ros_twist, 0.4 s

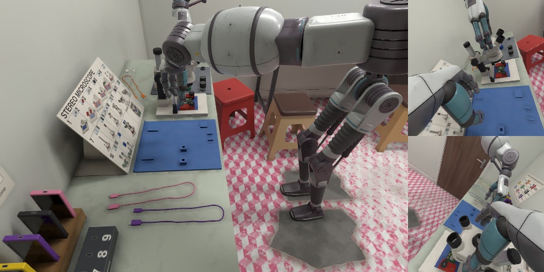R 752 -33 1066, 2 -1 -100, 2 100 -1, 108, tips 22 -6 153, 34 122 154, 9 122 155. L 787 237 1026, 0 0 -100, -50 87 0, 47, tips 21 -24 153, 34 -92 155, 9 -92 154. Base. Camera 718 980 1478, -3 -76 -65, -100 4 -1

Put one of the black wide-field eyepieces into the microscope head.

right_twist: {linear: {x: -0.002, y: -0.001, z: 0.080}, angular: {x: 0.00, y: 0.00, z: 0.00}}
right_gripper: {position: 0.108}
right_thumb: {thumb_x: 0.000, thumb_y: 0.000, thumb_z: 0.000}
right_index: {index_x: 0.000, index_y: 0.000, index_z: 0.000}
right_middle: {middle_x: 0.000, middle_y: 0.000, middle_z: 0.000}
left_twist: {linear: {x: 0.000, y: 0.000, z: 0.000}, angular: {x: 0.00, y: 0.00, z: 0.00}}
left_gripper: {position: 0.047}
left_thumb: {thumb_x: 0.000, thumb_y: 0.000, thumb_z: 0.000}
left_index: {index_x: 0.000, index_y: 0.000, index_z: 0.000}
left_middle: {middle_x: 0.000, middle_y: 0.000, middle_z: 0.000}
cmd_vel: {linear: {x: 0.000, y: 0.000}, angular: {z: 0.000}}
